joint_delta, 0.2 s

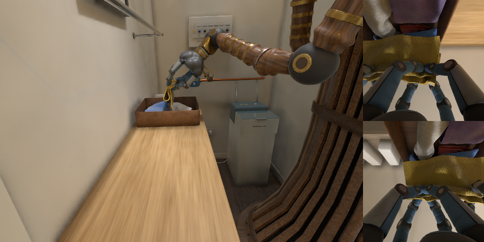R joints -15 -16 30 126 17 -66 -56, 598 -367 1051, 72 0 -69, 48 71 51, 13, tips 0 -12 179, 10 -2 179, 0 21 179, -19 3 180. L joints -39 16 -21 93 -34 -84 13, 598 -228 1049, 72 1 -69, -49 71 -51, 15, tips 0 17 177, 15 3 176, 0 -18 177, -17 -1 176. Torso joints 597. Base. Camera 534 632 1202, 3 -93 -36, -100 -2 -3

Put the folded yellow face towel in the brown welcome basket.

R501504504486503508492487t500512493i481502487m501481489r522496488 L499505501485505509509485t500492496i490498494m500513493r512501493 B500500500
